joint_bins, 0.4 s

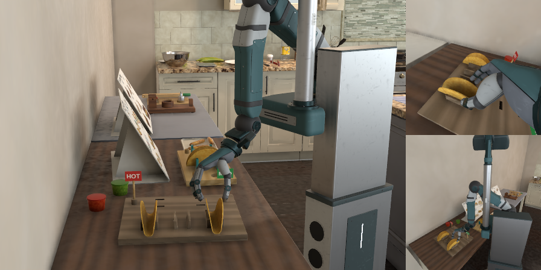R joints -98 48 132 -47 46, -37 470 87, -47 25 -85, 46 89 0, 52, tips 15 13 124, 21 80 126, 4 81 125. Torso joints 807. Base. Camera -1155 1203 597, 82 -51 -25, -53 -85 -1

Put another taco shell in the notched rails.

128 136 124 124 128 139 128 128 128 128 128 128 128 128 128 128 128 128 128
